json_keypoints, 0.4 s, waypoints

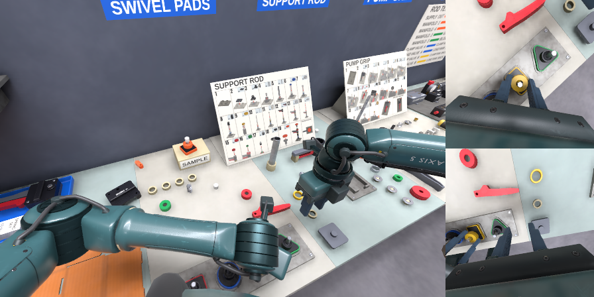R 338 -300 107, -1 0 -100, 19 -98 0, 35. L 284 -150 48, 26 -25 -93, -71 -71 -1, 32. Base. Camera 112 -20 539, 74 -18 -65, -23 -97 0
{"right": {"points": [338.9, -300.0, 227.3, 332.7, -272.8, 107.4, 343.0, -327.3, 107.3]}, "left": {"points": [252.3, -119.9, 159.5, 265.1, -168.3, 47.3, 302.0, -131.2, 47.7]}, "base": [0.0, 0.0, 0.000]}

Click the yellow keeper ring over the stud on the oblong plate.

{"right": {"points": [339.0, -300.0, 227.2, 332.7, -272.8, 107.3, 343.1, -327.3, 107.2]}, "left": {"points": [254.8, -121.9, 142.1, 270.6, -165.7, 29.5, 300.4, -135.8, 30.0]}, "base": [0.0, 0.1, 0.000]}
